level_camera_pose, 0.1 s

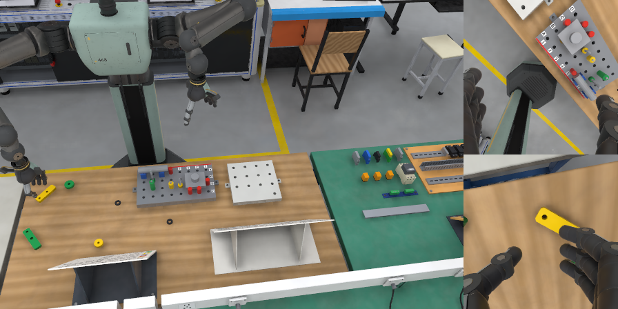R -753 1282 862, 0 100 0, -5 0 100, 44, tips 0 -31 145, 23 29 147, 0 30 147, -23 30 147. L -90 1025 1076, 0 100 0, -59 0 -80, 126, tips 0 76 145, 23 -74 147, 0 -74 147, -23 -74 147. Base. Camera 1379, 3 77 64, 100 -4 0
R312820466500600500495500600044t500500500i500500500m500500500r500500500 L477756519500600500441500420126t500500500i500500500m500500500r500500500 B500500500

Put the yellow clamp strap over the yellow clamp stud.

R311822468500600500465500594044
